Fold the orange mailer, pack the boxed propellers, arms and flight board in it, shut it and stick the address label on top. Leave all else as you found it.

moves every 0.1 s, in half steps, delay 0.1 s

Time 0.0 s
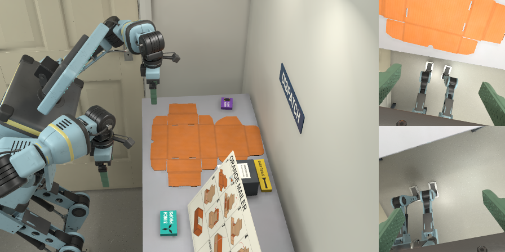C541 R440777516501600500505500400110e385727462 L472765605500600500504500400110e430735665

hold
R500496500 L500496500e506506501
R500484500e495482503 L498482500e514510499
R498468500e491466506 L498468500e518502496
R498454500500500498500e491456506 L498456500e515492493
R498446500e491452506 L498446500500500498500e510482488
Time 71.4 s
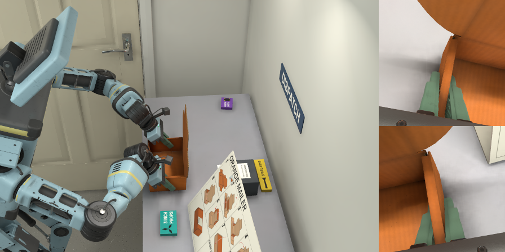C541 R491831548555583505508500400009e439785472 L487826600557582504508499400009e413793661

L500542502
L500538502
L498538502
L498538502
L500532502
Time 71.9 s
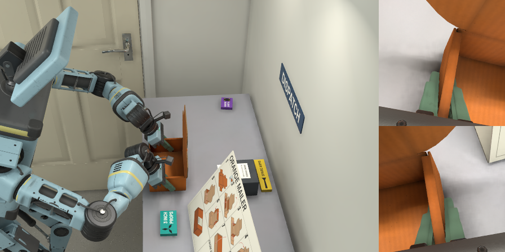C541 R491831548555584504508500400009e439784472 L487831600557582504508499400010e412795660

hold
L500530502
L500528502
L500516502
L500504502
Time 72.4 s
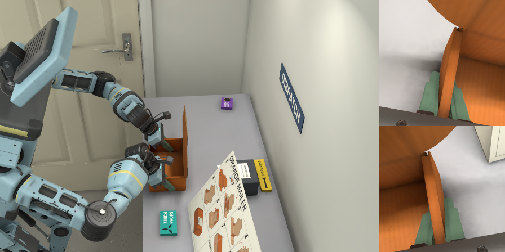C541 R491831548555584505508500400009e439785472 L487831600557582504508499400009e412795660

L500502502
hold
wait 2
L500500500500500500500
hold
hold
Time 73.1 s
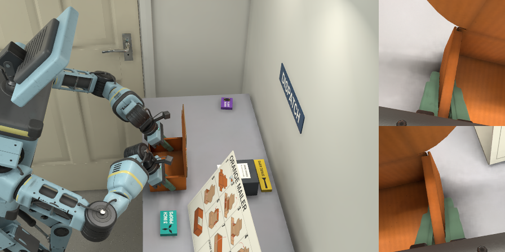C541 R492831548557582505509500400009e439785471 L487830600557582505509499400009e412795660

hold
R500502500500500500540 L500502500500500500513
R500502500500500500540
R500502500500500500540
R500504500498500500540
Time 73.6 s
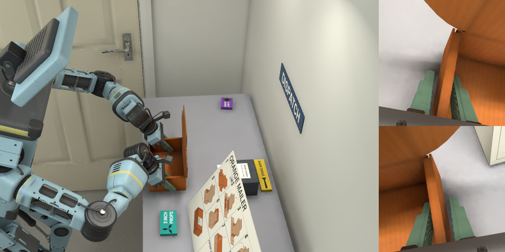C541 R492831548557582505509500400037e439785472 L487830600557582504509499400022e412795660

R500502500498500498540
R500502500500500498532
hold
hold
R492492497 L494492499500498500500
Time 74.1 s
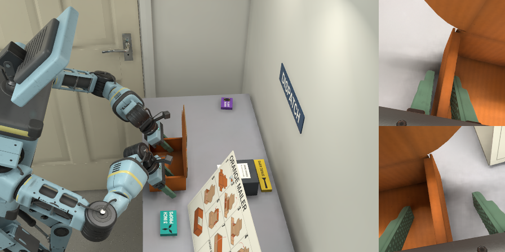C541 R492831548557582505509500400084e439785472 L487830600557582504509499400022e412795660

R474466498 L478470498
R458436496 L462444494
R446420495500500500500 L450428493
R449428485496490504500e506462476 L451426503504506498500
R473458465487466511500 L464438521510524497500
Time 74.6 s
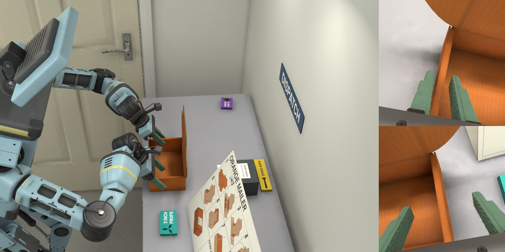C541 R480815546557582506512499401084e440779467 L477816599558581505507500400022e412791664

R497490449480444518500 L480454538515544493500
R512508441478434522500 L495472550519556492500e450454580
R518516439478432522500 L503484558523562490500
R518520437476432520500 L504488561523566488500
R516520435476430520500 L505488559521566490500
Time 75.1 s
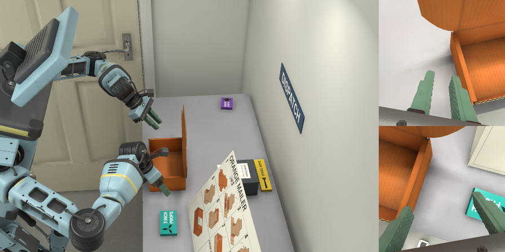C541 R483816531533593515567488427084e435770452 L475808613563577487458521412022e398780683

R516520435476430522500 L507486557521566490500
R518518433476432522500 L517488552523564488500
R518516437478434520500 L534492541521560488500e482466518
R516516441480438518500 L551496531521558490500e510474501
R515514445482444516500 L572498521521554492500
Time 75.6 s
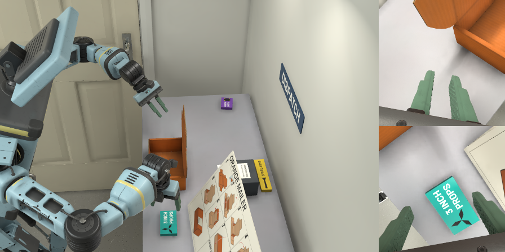C541 R487821512505600506599496488084e434767450 L484805626556575465419543460022e390770691

R514512453483452512500 L588498508519552492500
R509508473489472507500 L582500504515544491500
R503502490 L566500502513534493500
L536500501508520497500
R498500500500500500500
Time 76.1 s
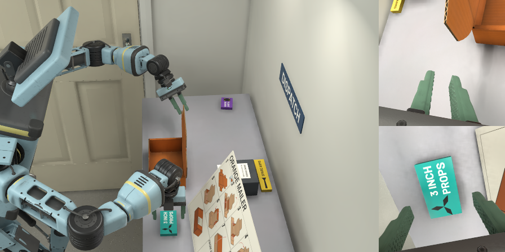C541 R489822507500600500600500506084e435766451 L501804627548576457413549491022e404771682

L500500502
hold
hold
hold
R500528504 L498500500500500500478
R497552510
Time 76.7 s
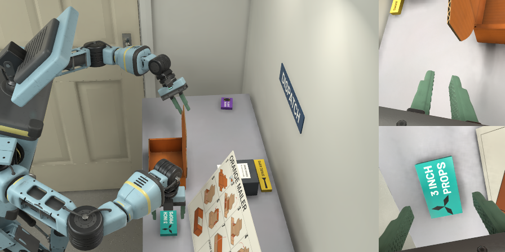C541 R489824507500600500600500506084e435767452 L501804627548576457414550492017e404771682

R497554508e501518508
R500538502
R500522500
hold
hold
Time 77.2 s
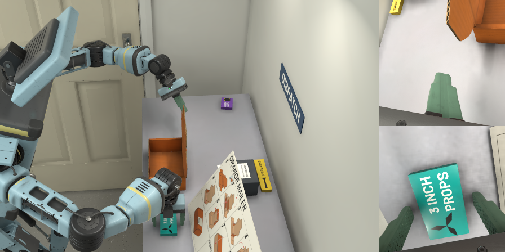C541 R489833508500600500600500506084e436770453 L501804627548576457414550492000e404771682

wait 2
R500500500500500500496
hold
R500500500500500500496
hold
R500500500500500500496
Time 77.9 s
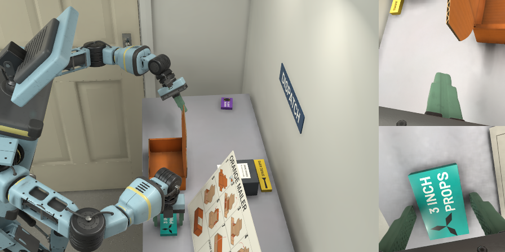C541 R489833508500600500600500506076e436770453 L501804627548577457414550492000e404771682

hold
R500500500500500500496
hold
R500500500500500500496
hold
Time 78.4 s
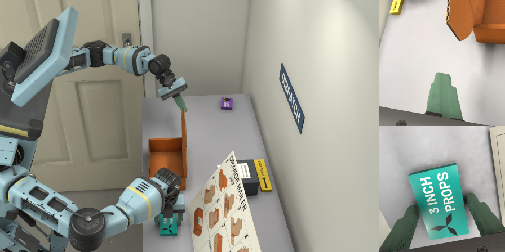C541 R489833508500600500600500506064e436770453 L501804627548577457414550492000e404771682

R500500500500500500496
hold
R500500500500500500496
hold
R500494500500500500496
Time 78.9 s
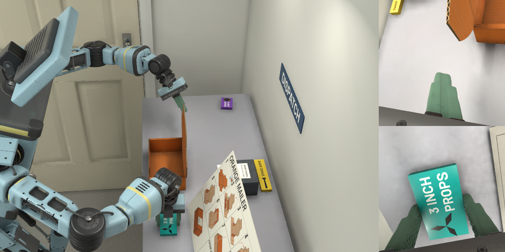C541 R489833508500600500600500506057e436770453 L501804627548577457414550492000e404771682

R500464502
R499434510
R496426540 L500500500
R493434572500500498500
R492446590e529474555
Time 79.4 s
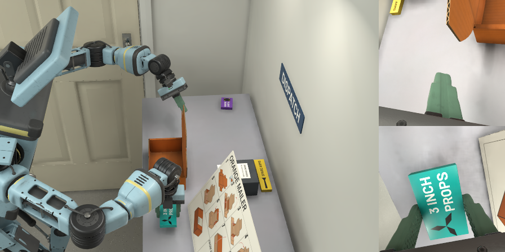C541 R488820514500600500600500506057e439765457 L501804627548576457414550492000e404771682

R489460597498498498500e530478565
R488472601500498498500e529486573
R490480606
R490488606500500496500
R488494607500498496500
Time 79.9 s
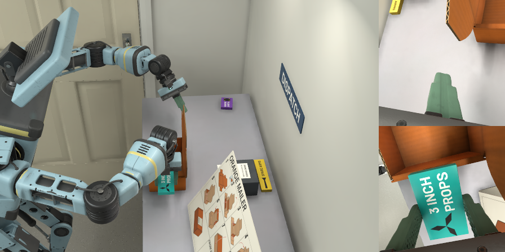C541 R485811545502600500600498507057e446761478 L501804627548577457414550492000e404771682

R488498607500498496500
R490500606e503496593
R491502594502498498500e500492584
R493500576502498498500
R494500542
